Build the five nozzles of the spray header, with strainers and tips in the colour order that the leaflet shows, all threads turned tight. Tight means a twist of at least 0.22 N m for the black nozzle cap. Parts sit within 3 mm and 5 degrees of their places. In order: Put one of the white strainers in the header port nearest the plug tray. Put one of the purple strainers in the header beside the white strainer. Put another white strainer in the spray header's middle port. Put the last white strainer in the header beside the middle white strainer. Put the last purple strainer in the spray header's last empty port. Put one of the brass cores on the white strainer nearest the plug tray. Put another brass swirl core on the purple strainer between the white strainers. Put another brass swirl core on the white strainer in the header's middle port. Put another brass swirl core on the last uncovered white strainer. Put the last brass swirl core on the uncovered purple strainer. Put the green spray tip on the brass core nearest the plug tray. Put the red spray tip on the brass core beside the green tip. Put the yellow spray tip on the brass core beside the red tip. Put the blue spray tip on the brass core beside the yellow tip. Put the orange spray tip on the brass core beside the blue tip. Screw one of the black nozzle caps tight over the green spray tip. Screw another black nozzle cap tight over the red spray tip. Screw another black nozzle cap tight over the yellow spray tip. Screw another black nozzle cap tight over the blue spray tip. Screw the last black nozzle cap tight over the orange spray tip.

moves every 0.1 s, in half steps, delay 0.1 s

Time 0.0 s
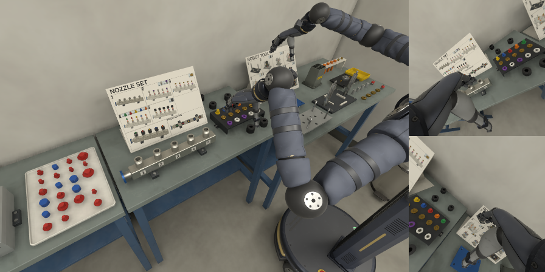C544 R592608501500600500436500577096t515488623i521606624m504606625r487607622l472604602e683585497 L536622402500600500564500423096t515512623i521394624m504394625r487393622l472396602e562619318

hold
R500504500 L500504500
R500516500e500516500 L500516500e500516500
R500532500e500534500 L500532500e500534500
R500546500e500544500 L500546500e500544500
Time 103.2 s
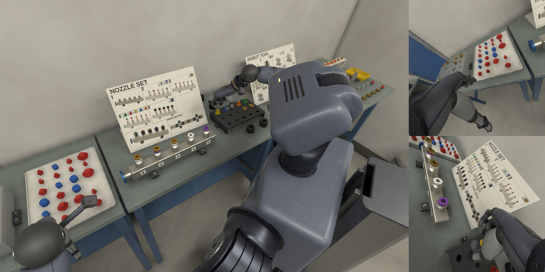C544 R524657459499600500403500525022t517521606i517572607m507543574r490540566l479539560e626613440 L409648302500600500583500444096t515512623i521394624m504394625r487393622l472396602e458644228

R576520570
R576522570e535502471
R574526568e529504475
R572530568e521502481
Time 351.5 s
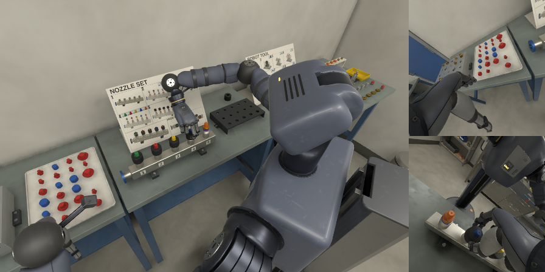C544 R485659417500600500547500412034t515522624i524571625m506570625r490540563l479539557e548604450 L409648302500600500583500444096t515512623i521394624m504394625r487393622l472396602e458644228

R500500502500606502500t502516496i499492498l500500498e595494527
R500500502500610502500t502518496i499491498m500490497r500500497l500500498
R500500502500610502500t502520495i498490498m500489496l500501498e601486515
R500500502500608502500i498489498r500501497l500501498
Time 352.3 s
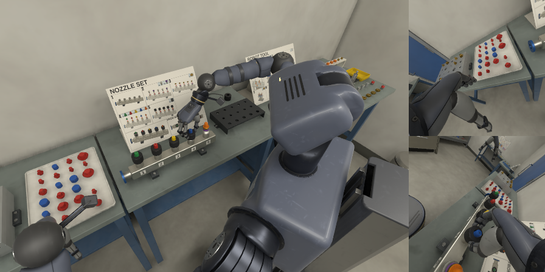C544 R485659417500600500417500445033t515522624i524571626m506570625r490541557l478541552e579596454 L409648302500600500583500444096t515512623i521394624m504394625r487393622l472396602e458644228

R502500500500570500500
R502500500500570500500r500502499e502502500
R502500500500574500500e492526506
R500500502500580500500e474524507
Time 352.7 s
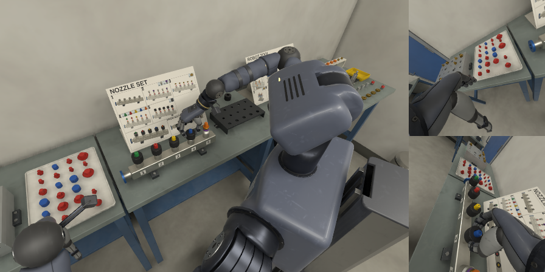C544 R485659417500600500400500493033t515522624i524571626m506570625r490542556l478542551e580595454 L409648302500600500583500444096t515512623i521394624m504394625r487393622l472396602e458644228

R500500500500586500500
R500500500500596500500
R500500500500604500500e405472485
R500500500500608500500
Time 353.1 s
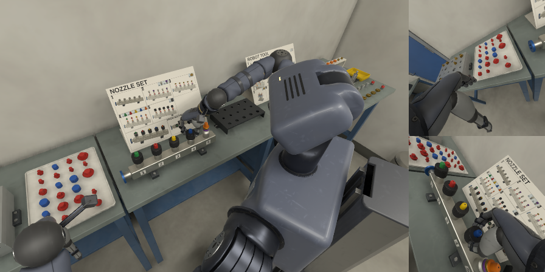C544 R485659417500600499417500556033t515522624i524571626m506570625r490543556l478542551e567594453 L409648302500600500583500444096t515512623i521394624m504394625r487393622l472396602e458644228

R500500500502610498500
R500500500500610498500e389486462
R500500500500604498500e407482459
R500500500500588498500t503521495e429464456
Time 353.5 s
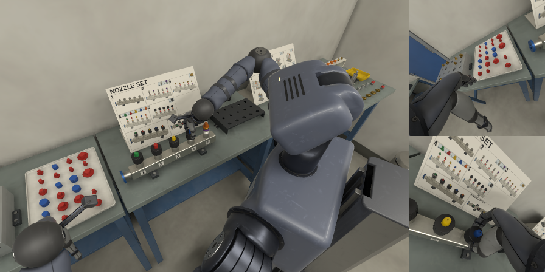C544 R485659418499600500481500598033t514522624i524570626m506570625r490543556l478542551e545590445 L409648302500600500583500444096t515512623i521394624m504394625r487393622l472396602e458644228

R500500500500562498500e451458460
R500498500500532498500
hold
hold
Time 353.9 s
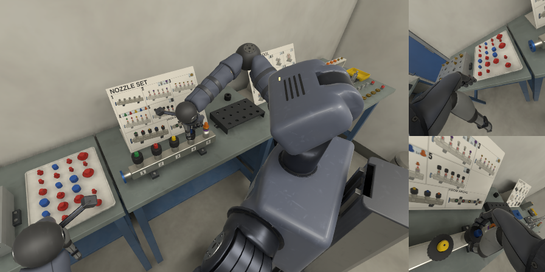C544 R485659418500600500519500598033t514522624i524570626m506570625r490543556l478542551e539585440 L409648302500600500583500444096t515512623i521394624m504394625r487393622l472396602e458644228

hold
Rt502513497i499494498m500494498
R500500500500498500500t500502500i500499500m500499500
Rt500499500i500501500m500501500
R500498500500496500500t500498500i500503500m500503500
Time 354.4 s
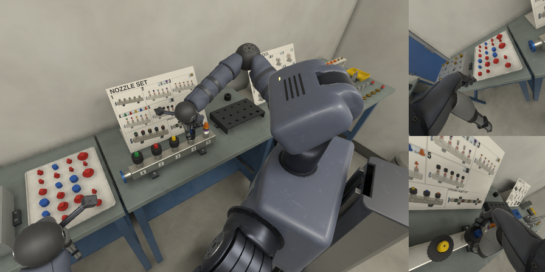C544 R485659418500600500518500598036t514520625i524571626m506571626r490543556l478542551e539585440 L409648302500600500583500444096t515512623i521394624m504394625r487393622l472396602e458644228

R500500500500478500500t500497500i500504500m500504500
R500500500500454500500t500494500i500507500m500507500r500499501l500499501
R502500500500424500500t500495500m500506500r500500503l500499504e557492524
R502500500500402500500t501497500r500499504l500499503
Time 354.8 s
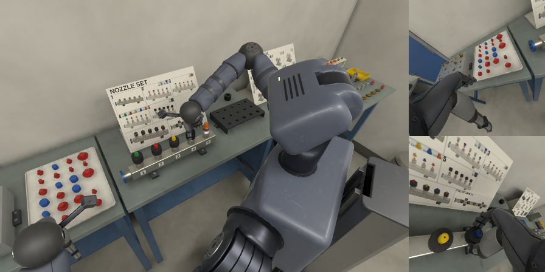C544 R485659418500600500486500599047t514515625i524578626m506577626r490542557l478541553e545584443 L409648302500600500583500444096t515512623i521394624m504394625r487393622l472396602e458644228

R502500500500392500500r500497505l501498504e599510539
R502500502498390500500r500498506l501499504
R502500500498392500500l501499504e615526532
R502498500500396502500t500501500i499500500r500501503
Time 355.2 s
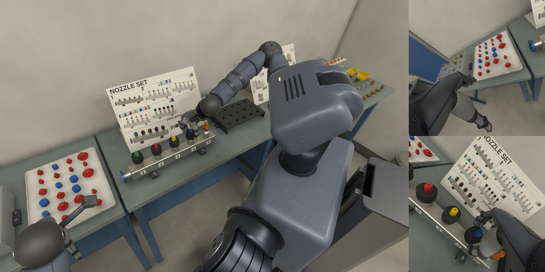C544 R485659418501600500419501559050t515515625i524579626m506579626r490540564l479539558e567588451 L409648302500600500583500444096t515512623i521394624m504394625r487393622l472396602e458644228

R500498500500406502500m500499500r500500502l500500502e580516511
R500500500498416500500
R500500500498422500500e536506501
R500502502498428500500
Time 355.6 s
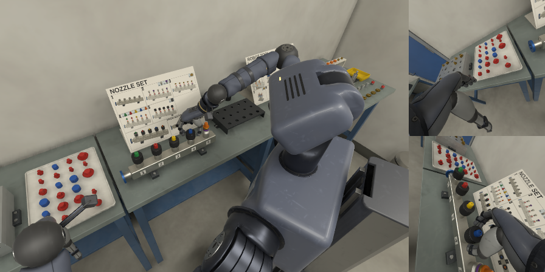C544 R486659417501600500400501499048t515515625i523579626m506578626r490540566l478539560e579590452 L409648302500600500583500444096t515512623i521394624m504394625r487393622l472396602e458644228

R498498502498430502500e512532508
R498498502498430502500
R500500502498428500500
R500500500500424500500
